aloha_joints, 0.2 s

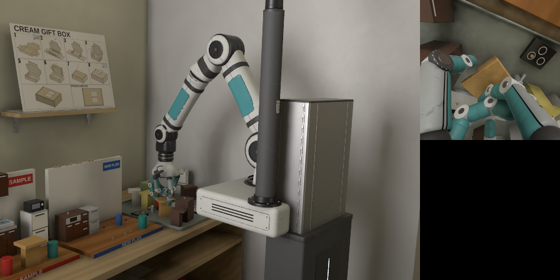R joints -2 25 118 -1 37 27, 517 12 74, 0 -1 -100, 91 -42 0, 76, tips 0 -45 147, -13 4 121, 27 38 147, -27 38 146, 20 7 93. Torso joints 636. Base. Camera -687 1110 534, 66 -74 -14, -74 -67 3
[-0.027, 0.434, 2.068, -0.009, 0.640, 0.466, 0.48, 0.000, -0.045, 0.147, -0.013, 0.004, 0.121, 0.027, 0.038, 0.147, -0.027, 0.038, 0.146, 0.020, 0.007, 0.093, 0.636, 0.000, 0.000, 0.000]

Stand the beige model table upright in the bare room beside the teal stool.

[-0.027, 0.434, 2.068, -0.009, 0.639, 0.465, 0.46, 0.000, -0.039, 0.147, -0.015, 0.005, 0.119, 0.024, 0.034, 0.146, -0.024, 0.034, 0.146, 0.020, 0.007, 0.094, 0.636, 0.000, 0.000, 0.000]
